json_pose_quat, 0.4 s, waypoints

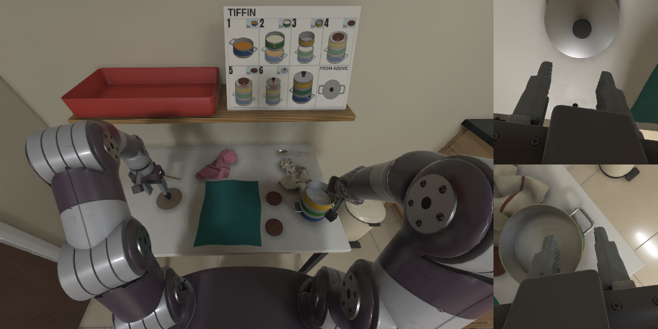R 362 -310 178, 44 -25 -86, -49 -87 1, 40. L 418 343 116, -1 -1 -100, 0 -100 1, 50. Base. Head 0 48. Camera 18 1 708, 67 0 -74, 0 -100 0
{"right": {"position": [0.362, -0.310, 0.178], "rotation": [0.069, 0.934, -0.243, 0.253], "gripper": 0.040}, "left": {"position": [0.418, 0.343, 0.116], "rotation": [0.003, 1.000, 0.000, -0.004], "gripper": 0.050}, "base": [0.000, 0.000, 0.000], "head": [-0.001, 0.838]}

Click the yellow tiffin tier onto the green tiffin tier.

{"right": {"position": [0.375, -0.297, 0.181], "rotation": [0.036, 0.970, -0.187, 0.152], "gripper": 0.063}, "left": {"position": [0.419, 0.343, 0.115], "rotation": [0.002, 1.000, -0.004, -0.005]}}
